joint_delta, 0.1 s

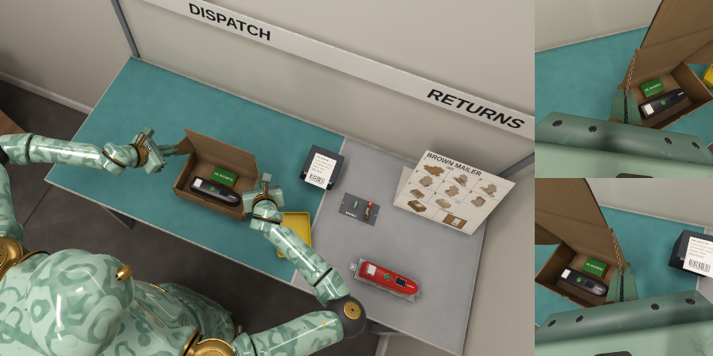R joints 77 50 -88 116 53 -58 62, 542 -133 178, 65 37 -66, 56 -83 8, 2. L joints 85 54 -98 121 49 -55 70, 529 157 179, 67 -33 -66, -52 -85 -9, 2. Torso joints 361. Base. Camera 157 -275 1235, 36 11 -93, 41 -91 5

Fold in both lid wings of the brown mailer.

R450472516540399387679498 L438469531538411361687498 B500500500
